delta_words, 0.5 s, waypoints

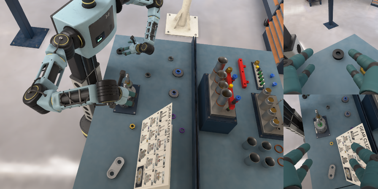R -55 756 490, 16 86 48, 95 0 -32, 79, tips 19 -48 131, 19 48 131, -19 48 131, -19 -48 131. L -76 1105 1134, -66 51 56, 65 0 76, 68, tips 18 42 131, 19 -42 131, -19 -42 131, -19 42 131. Base. Camera 2113, 3 83 55, 100 -3 0

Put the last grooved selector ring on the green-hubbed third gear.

R right 0 tipaway 0 open 1t500500500i500500500m500500500r500500500 L left 54 down 89 away 87 tipaway 1 cw 23 open 1t500501500i500500500m500499500r500500500 B500500500
